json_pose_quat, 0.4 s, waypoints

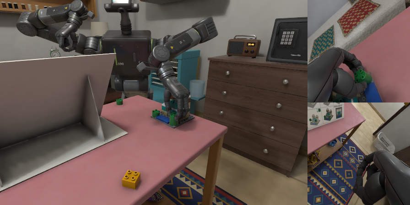R 356 -241 234, 0 0 -100, 87 -50 0, 0, tips 18 41 104, 21 53 106, 6 45 62, -10 43 56, -22 42 50. L 642 254 45, 5 -2 -100, -70 -71 -2, 23, tips 15 -27 124, 23 -65 125, 5 -65 124, -11 -43 56, -22 -42 51. Base. Camera 1223 197 317, -93 -3 -36, -3 100 0
{"right": {"position": [0.356, -0.241, 0.234], "rotation": [0.002, -0.866, -0.500, 0.001], "gripper": 0.000, "thumb": [0.018, 0.041, 0.104], "index": [0.021, 0.053, 0.106], "middle": [0.006, 0.045, 0.062], "ring": [-0.010, 0.043, 0.056], "little": [-0.022, 0.042, 0.050]}, "left": {"position": [0.642, 0.254, 0.045], "rotation": [0.001, 0.924, -0.381, 0.026], "gripper": 0.023, "thumb": [0.015, -0.027, 0.124], "index": [0.023, -0.065, 0.125], "middle": [0.005, -0.065, 0.124], "ring": [-0.011, -0.043, 0.056], "little": [-0.022, -0.042, 0.051]}, "base": [0.000, 0.000, 0.000]}

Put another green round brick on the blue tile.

{"right": {"position": [0.356, -0.240, 0.233], "rotation": [0.001, -0.866, -0.500, 0.002], "thumb": [0.020, 0.052, 0.098], "index": [0.022, 0.042, 0.100], "middle": [0.006, 0.044, 0.067], "ring": [-0.010, 0.042, 0.059], "little": [-0.021, 0.040, 0.054]}, "left": {"position": [0.640, 0.253, 0.033], "rotation": [0.004, 0.924, -0.381, 0.022], "gripper": 0.008, "thumb": [0.020, -0.062, 0.109], "index": [0.021, -0.045, 0.118], "middle": [0.005, -0.050, 0.118], "ring": [-0.011, -0.044, 0.056], "little": [-0.021, -0.041, 0.052]}}
